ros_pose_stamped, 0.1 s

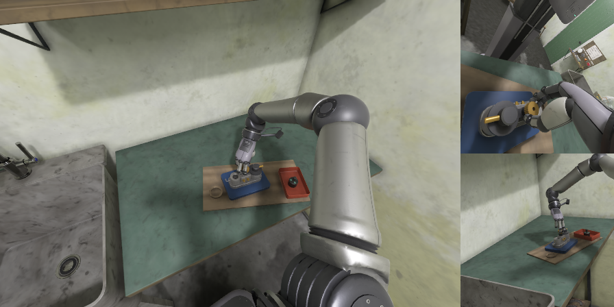R 451 -297 102, 0 -1 -100, -50 87 -1, 20, tips 12 23 104, 21 55 105, 5 56 105, -8 34 50. Base. Head -30 48. Camera 119 -42 646, 58 -33 -74, -50 -87 0
pose: {position: {x: 0.4510, y: -0.2969, z: 0.1018}, orientation: {x: -0.258, y: 0.966, z: -0.004, w: 0.001}}
gripper: {position: 0.0199}
thumb: {thumb_x: 0.0121, thumb_y: 0.0230, thumb_z: 0.1041}
index: {index_x: 0.0207, index_y: 0.0553, index_z: 0.1054}
middle: {middle_x: 0.0049, middle_y: 0.0559, middle_z: 0.1049}
ring: {ring_x: -0.0081, ring_y: 0.0342, ring_z: 0.0497}
base: {forward: 0.0000, left: 0.0000, turn_left: 0.000}
head: {pan: -0.524, tilt: 0.839}

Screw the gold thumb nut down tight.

pose: {position: {x: 0.4513, y: -0.2965, z: 0.1020}, orientation: {x: -0.030, y: 1.000, z: -0.003, w: 0.000}}
gripper: {position: 0.0054}
thumb: {thumb_x: 0.0144, thumb_y: 0.0413, thumb_z: 0.0984}
index: {index_x: 0.0191, index_y: 0.0454, index_z: 0.1025}
middle: {middle_x: 0.0048, middle_y: 0.0478, middle_z: 0.1019}
ring: {ring_x: -0.0081, ring_y: 0.0342, ring_z: 0.0484}
base: {forward: -0.0001, left: -0.0001, turn_left: 0.000}
head: {pan: -0.521, tilt: 0.839}
